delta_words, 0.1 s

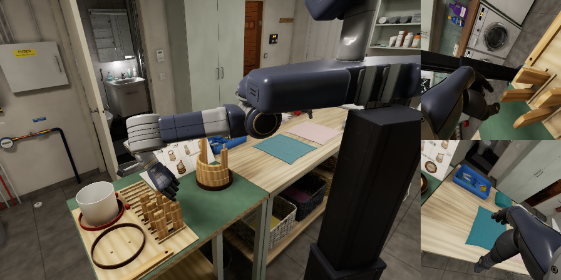R 437 413 1094, 0 100 0, -49 0 87, 96, tips 15 -12 123, 21 106 124, 4 106 125, -13 107 122, -28 104 102. L -171 584 699, 36 91 21, -50 0 86, 14, tips 15 -26 124, 15 -67 125, 7 -43 74, -10 -41 66, -21 -40 59. Base. Camera 1645, -2 45 89, 100 4 0

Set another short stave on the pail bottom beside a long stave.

R right 0 L left 4 down 8 near 8 ccw 7 close 1t500500500i500500500m500500500l500500500 B500500500
